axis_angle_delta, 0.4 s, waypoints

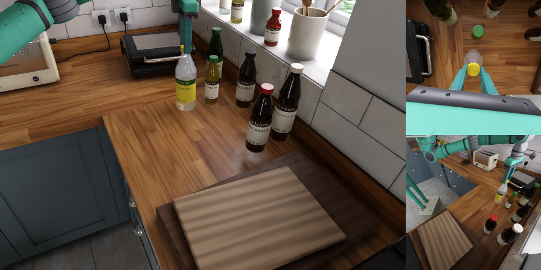R 726 -323 1161, -1 0 -100, -80 -60 0, 37. Camera -190 -675 1589, 73 22 -65, 31 -95 3

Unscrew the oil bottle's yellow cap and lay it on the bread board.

position: 0.2 0.0 -0.6; rotation: 0.00 -0.01 1.00 55.2; gripper: 2.7
